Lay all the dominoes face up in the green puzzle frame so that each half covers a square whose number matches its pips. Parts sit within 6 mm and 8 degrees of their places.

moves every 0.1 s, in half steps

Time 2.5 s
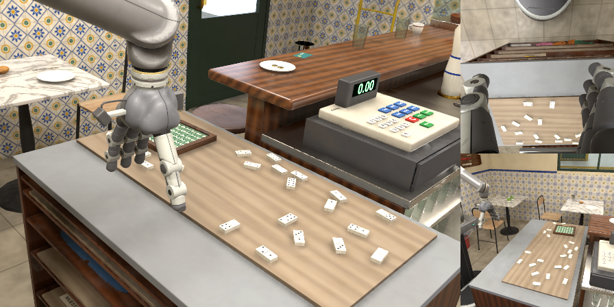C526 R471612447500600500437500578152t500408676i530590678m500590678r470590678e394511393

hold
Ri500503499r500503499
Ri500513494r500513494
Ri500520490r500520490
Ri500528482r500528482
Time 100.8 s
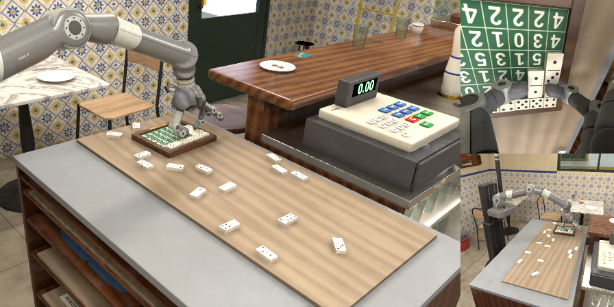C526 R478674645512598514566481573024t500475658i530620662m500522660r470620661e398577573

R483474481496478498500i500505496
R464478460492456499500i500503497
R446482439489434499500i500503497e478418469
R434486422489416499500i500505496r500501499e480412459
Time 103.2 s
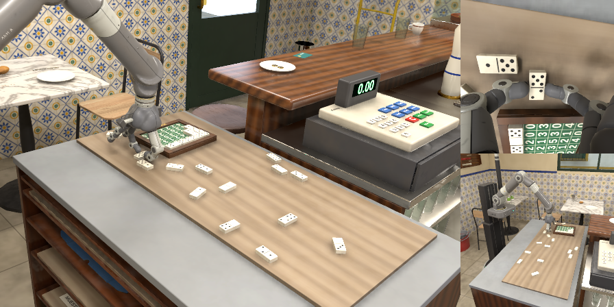C526 R442680604495600505425493566023t500475658i530623658m500521660r470625656e396544549

Rt500503499i500495504m500493498r500493506
Rt500505500i500501500m500496500r500499500
Rt500501500m500500501r500501499
Rt500502499i500499500m500498499r500501500
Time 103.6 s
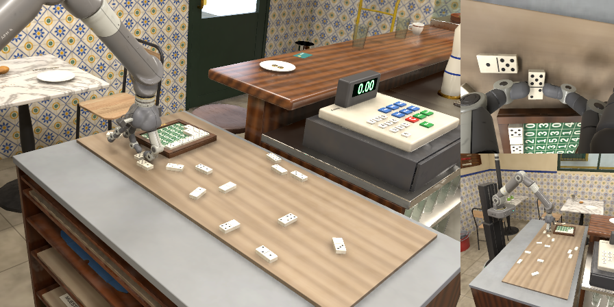C526 R442680604495600505425493566018t500477658i530623659m500518660r470621659e396543548

R500492500i500494505m500496498r500495504
R500480500t500503499i500492506m500495498r500493506
R505460506500516500500i500495504r500492506
R513446515497540500500r500492506
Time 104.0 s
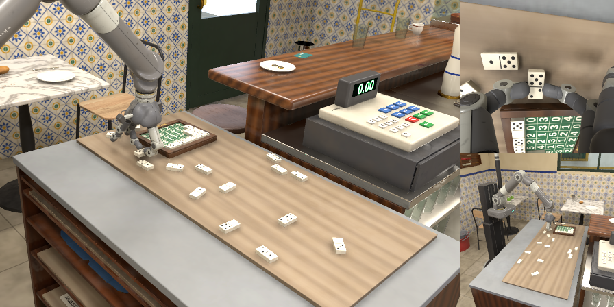C526 R443675605495600505429493570018t500477658i530612667m500518660r470617663e394541548

R523456525494566500500i500501499m500496498r500492506
R532478533492588499500r500492505
R535494536492600499500r500493505e481530557
R535496536493602498500e481532557
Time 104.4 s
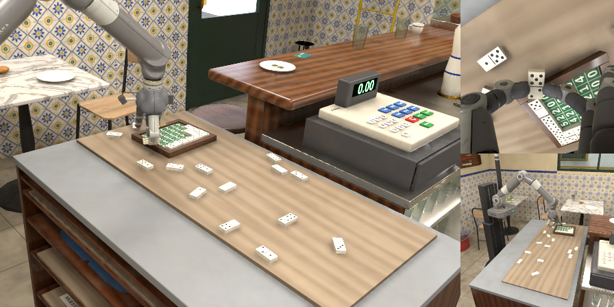C526 R449669611497600502485498599018t500477658i530609669m500518660r470608669e389544556

R533496535495600497500e484534551
R536496535496600496500
R536498535496600493500r500500499
R533498535496600493500
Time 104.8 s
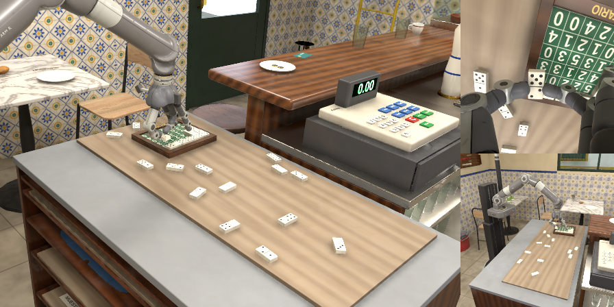C526 R457668619501600499559501581018t500477658i530609670m500518660r470606671e387553567

R532498533499600493500
R535498533501600492500r500499500
R535498533501600492500r500499501
R533498535502600490500
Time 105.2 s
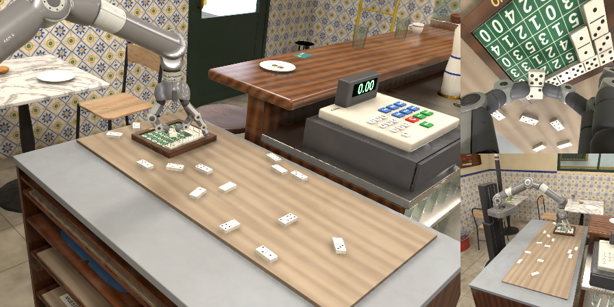C526 R464667626504600496597498525018t500477658i530609670m500518660r470605671e386565576

R533498535504600489500
R532498533504600489500
R527500527502582490500
R519504521502560493500
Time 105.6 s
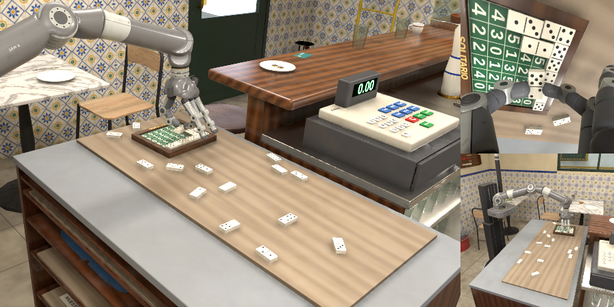C526 R472667634507599492583490445018t500477658i530609670m500518660r470605671e389579581

R509502510503534495500
R504500502
hold
hold
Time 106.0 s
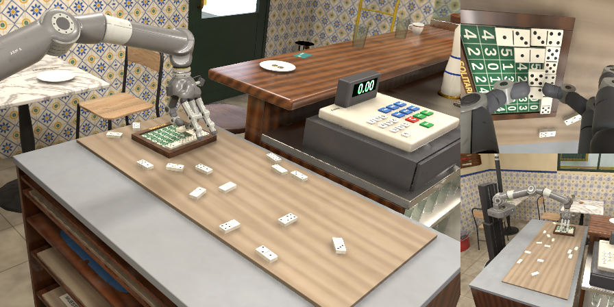C526 R473667635509599492574489433018t500477658i530609670m500518660r470605671e390582581

R500514500493500498500
R497528500486502496500i500505496m500497499r500501499
R499532501t500502499i500506495r500503498
R501524499496500498500i500507495r500504497
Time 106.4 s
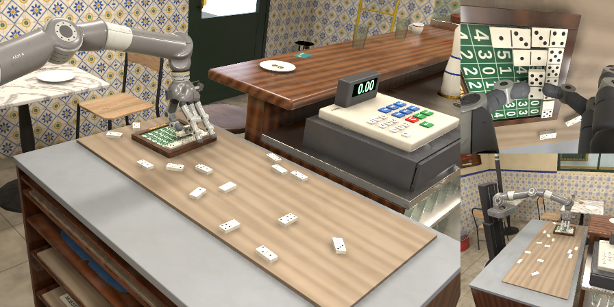C526 R472671635510599486573483434018t500477658i530609670m500518660r470605671e391588583

R504514496i500508494m500498499r500505497
R507510499t500501499i500505496r500503498
R504506502t500501500i500499501m500499500r500499501
R503502500t500499500i500497502m500501500r500497502
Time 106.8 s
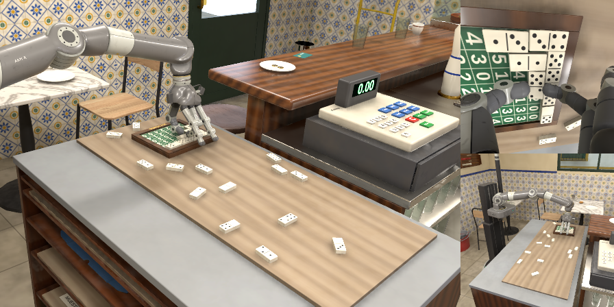C526 R474675635510598485573482434018t500477658i530611668m500518660r470609668e392591582

Rt500498500m500502500
Rt500496500m500504500
Rt500498500i500506496m500504500r500507496
Ri500511492r500512492
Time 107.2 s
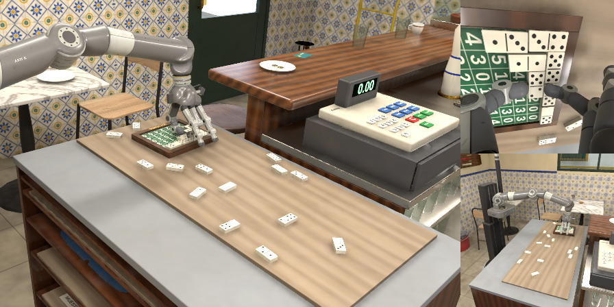C526 R474675635510598485573482434023t500474658i530610669m500521660r470608669e392591582

R500498500t500501500i500511491r500513490
R500488500i500508493r500510492
R504476496t500497500i500506494m500504500r500507494
R524474484504500496500i500505496
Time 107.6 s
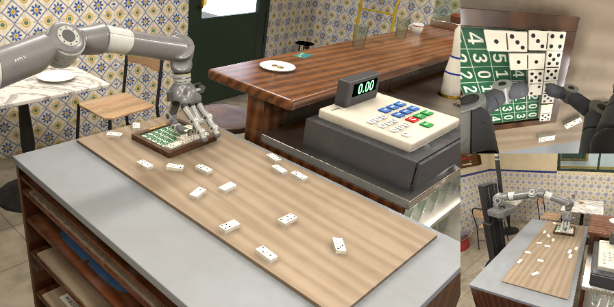C526 R474672635511598485573482434025t500475658i530621660m500523660r470622659e392590582

R551476471509502489500r500502498
R582480454514504482500e502460487
R607480440518504478500r500501499e508460479
R615482433520502477500
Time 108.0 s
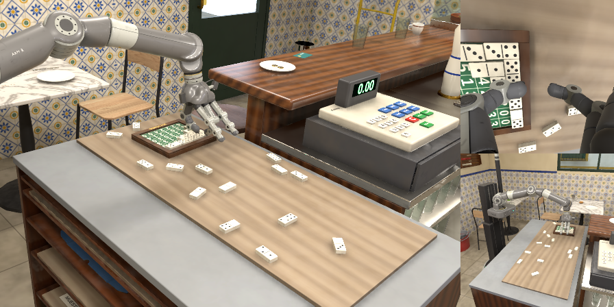C526 R491668626522598495569481430031t500472658i530625657m500526660r470624657e394582579

R618486431520504474500
R617490433521504473500
R617494436523504474500
R617500433523504474500
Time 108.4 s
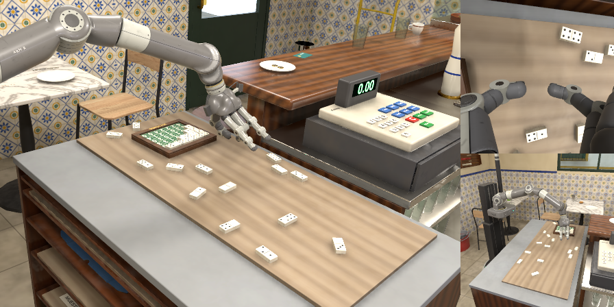C526 R518665612539592509564480426031t500471658i530624657m500526660r470624657e402577570

R616506432521502476500
R616508435521502476500
R613510437523504474500
R592514448520502480500
